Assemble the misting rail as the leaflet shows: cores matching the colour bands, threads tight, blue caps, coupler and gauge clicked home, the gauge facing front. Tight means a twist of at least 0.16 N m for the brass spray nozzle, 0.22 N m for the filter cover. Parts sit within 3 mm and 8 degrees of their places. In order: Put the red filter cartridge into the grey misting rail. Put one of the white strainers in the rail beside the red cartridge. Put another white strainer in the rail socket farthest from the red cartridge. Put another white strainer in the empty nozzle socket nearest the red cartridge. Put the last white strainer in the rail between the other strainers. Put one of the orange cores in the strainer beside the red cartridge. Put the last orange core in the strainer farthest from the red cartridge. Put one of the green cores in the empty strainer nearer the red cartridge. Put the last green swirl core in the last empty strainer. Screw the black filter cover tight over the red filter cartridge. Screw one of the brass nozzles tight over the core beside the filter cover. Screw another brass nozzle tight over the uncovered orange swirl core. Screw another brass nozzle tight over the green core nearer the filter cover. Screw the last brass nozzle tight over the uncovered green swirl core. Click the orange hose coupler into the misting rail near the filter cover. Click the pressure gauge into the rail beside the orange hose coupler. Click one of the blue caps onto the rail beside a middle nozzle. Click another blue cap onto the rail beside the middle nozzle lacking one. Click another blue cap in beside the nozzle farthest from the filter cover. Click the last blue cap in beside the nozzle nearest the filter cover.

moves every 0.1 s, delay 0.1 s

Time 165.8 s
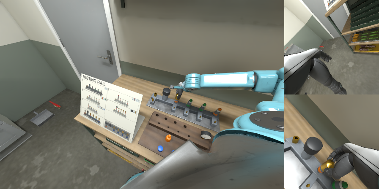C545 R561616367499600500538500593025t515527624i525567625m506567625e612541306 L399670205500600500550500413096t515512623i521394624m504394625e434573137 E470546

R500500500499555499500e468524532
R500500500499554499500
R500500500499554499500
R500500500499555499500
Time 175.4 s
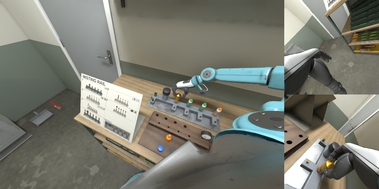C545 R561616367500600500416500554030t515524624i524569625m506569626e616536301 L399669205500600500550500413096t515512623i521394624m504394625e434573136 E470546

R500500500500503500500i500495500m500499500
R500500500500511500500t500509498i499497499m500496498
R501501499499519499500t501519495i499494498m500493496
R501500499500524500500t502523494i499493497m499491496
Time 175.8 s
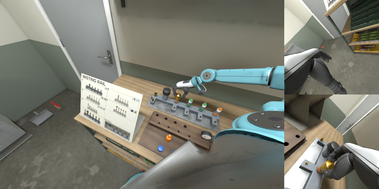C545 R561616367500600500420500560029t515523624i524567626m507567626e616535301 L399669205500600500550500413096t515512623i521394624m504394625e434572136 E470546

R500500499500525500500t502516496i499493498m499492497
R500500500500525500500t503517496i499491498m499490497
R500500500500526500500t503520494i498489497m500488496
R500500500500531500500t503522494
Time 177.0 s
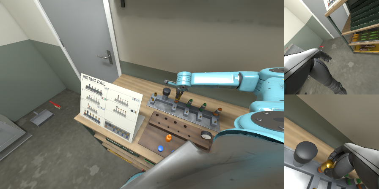C545 R561616367499600500571501571026t515526624i524567625m506567625e607547312 L399669205500600500550500413096t515512623i521394624m504394625e434572136 E470546

R500500500499554499500e467517525
R500500500499555499500
R499500500499555499500e469507520
R499500500500549500500e476497516
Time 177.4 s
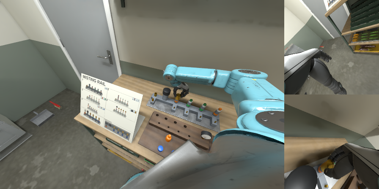C545 R561616367500600500600500499026t515526624i524567625m506567625e593554323 L399669205500600500550500413096t515512623i521394624m504394625e434572136 E470546

R500499500500529500500
R500499499500510500500
hold
hold
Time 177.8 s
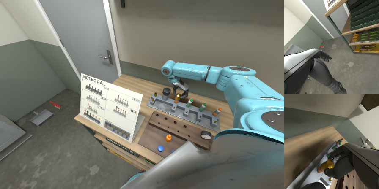C545 R561616367500600500593500464026t515526624i524567625m506567625e587554327 L399670205500600500550500413096t515512623i521394624m504394625e434573136 E470546

Rt502516496i499492498m500492497
Rt500505499i500498499m500498499
R500500500500497500500t500499500i500501500m500501500
R500500500500491500500t500499500i500501500m500501500
R500500500500473500500t500498500i500502500m500502500
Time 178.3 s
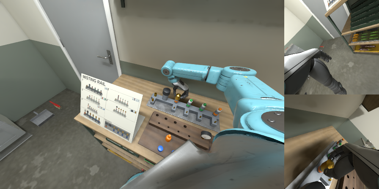C545 R561616367500600500595500467029t516525625i524569625m506568626e587554327 L399670205500600500550500413096t515512623i521394624m504394625e434573136 E470546

R500500500500454500500t500498500i500502500m500502500
R500500500500445500500t499495500i500505500m500506500
R500500499500444500500i500503500
R500500499500444500500m500503500
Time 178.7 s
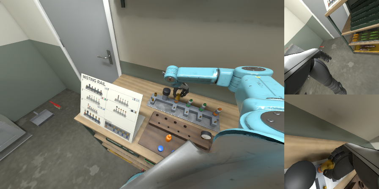C545 R561616367500600500598500522034t516522625i524571625m506571626e595551323 L399670205500600500550500413096t515512623i521394624m504394625e434573136 E470546

R500500500500444500500t500499500
R500500500500443501500
R500500500500443501500i500501500
R501500499500443501500
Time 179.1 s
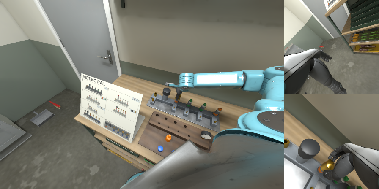C545 R561617367501600500541500591039t515520625i524573625m506574626e609544311 L399670205500600500550500413096t515512623i521394624m504394625e434573136 E470546

R501500499500445501500
R501499500500455501500
R501499502500464501500
R501500502500469501500
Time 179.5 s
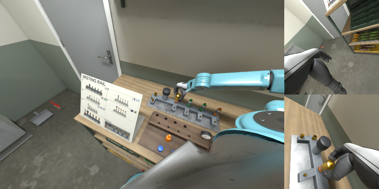C545 R561617366501600500470501595040t515520625i524574625m506574626e616536300 L399670205500600500550500413096t515512623i521394624m504394625e434573137 E470546

R501499501500470501500
R501499501500472501500
R501500501500474500500
R500500501500474500500
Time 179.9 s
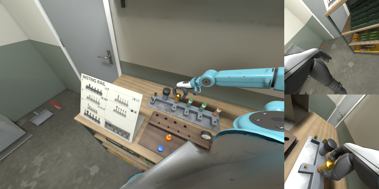C545 R561616367500600500434500575040t515520625i524574625m506574626e617534299 L399670205500600500550500413096t515512623i521394624m504394625e434573137 E470546

R500500500500475500500
R499500500500483501500
hold
hold
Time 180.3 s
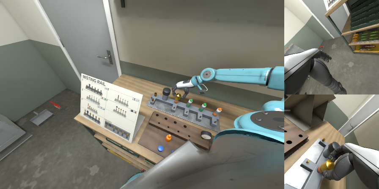C545 R561616367500600500415500553040t515520625i524574625m506574626e616536301 L399670205500600500550500413096t515512623i521394624m504394625e434573136 E470546

hold
Rt500506500i500495500m500494500
hold
Rm500494500
R500500500500501500500t500505500i500495500m500494500
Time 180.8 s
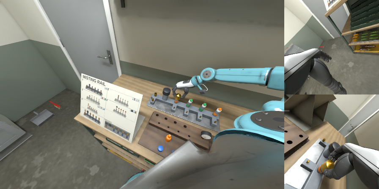C545 R561616367500600500415500553032t515523625i524571625m506570626e616537301 L399670205500600500550500413096t515512623i521394624m504394625e434573136 E470546

Rt500500499i500495500m500499499
R500500500500503500500t500499500
R500500500500511499500t500506499i499499500m500495499
R501500499500519499500t501517496i499495498m500491497
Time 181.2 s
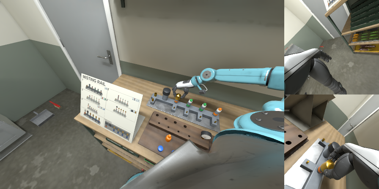C545 R561616367500600500418500557030t515523625i524567626m506568625e616536301 L399670205500600500550500413096t515512623i521394624m504394625e434573136 E470546

R501500499500524500500t502522495i498493498m500489497
R500500499500525500500t502521494i499491497m499488495
R499500499500526500500t503522493i498490497m499486495
R500500500500527500500t503525491i498488496m499485494
